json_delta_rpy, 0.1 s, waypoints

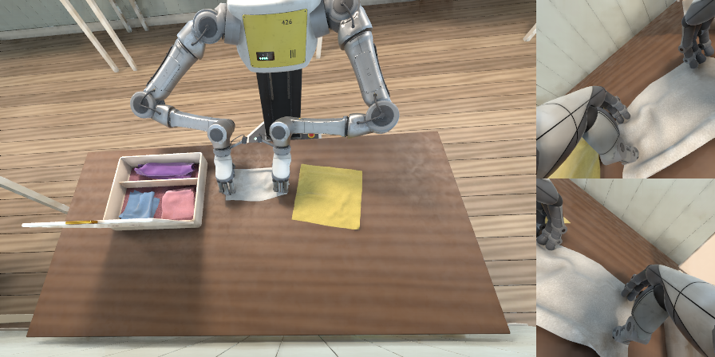R 527 -214 17, 2 0 -100, 100 -6 2, 57, tips 12 12 134, 25 84 135, 7 85 135, -12 85 132. L 532 -21 17, 2 0 -100, -100 6 -2, 53, tips 12 -13 134, 25 -82 135, 6 -82 136, -12 -83 132. Base. Camera 997 13 999, -44 -7 -89, 1 100 -9

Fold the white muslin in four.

{"right": {"position": {"x": -1.9, "y": 0.2, "z": -1.6}, "rotation": {"roll": 0.1, "pitch": -0.2, "yaw": 0.1}, "grip": 0.64, "thumb": {"thumb_x": -0.7, "thumb_y": -4.8, "thumb_z": -0.2}, "index": {"index_x": 0.0, "index_y": 2.5, "index_z": 0.0}, "middle": {"middle_x": 0.0, "middle_y": 3.3, "middle_z": 0.0}, "ring": {"ring_x": 0.0, "ring_y": 2.4, "ring_z": 0.0}}, "left": {"position": {"x": -3.2, "y": 0.1, "z": -1.6}, "rotation": {"roll": -0.1, "pitch": -0.4, "yaw": 0.0}, "grip": 0.61, "thumb": {"thumb_x": -0.6, "thumb_y": 5.8, "thumb_z": 0.1}, "index": {"index_x": 0.0, "index_y": -3.9, "index_z": 0.0}, "middle": {"middle_x": 0.0, "middle_y": -3.9, "middle_z": 0.0}, "ring": {"ring_x": 0.0, "ring_y": -3.9, "ring_z": 0.0}}, "base": {"forward": 0.3, "left": 0.4, "turn_left": 0.0}}
